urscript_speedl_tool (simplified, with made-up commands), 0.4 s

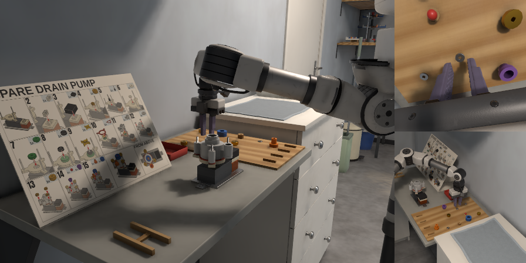R 37 313 1169, 0 100 -1, 81 0 -59, 24. Base. Camera 363, 0 26 97, 100 -1 0

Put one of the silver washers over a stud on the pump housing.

speedl(in_tool([0.003, 0.002, 0.058, 0.03, 0.00, 0.00]), a=5)
rq_move(200)
set_base([0.000, 0.000, 0.000])
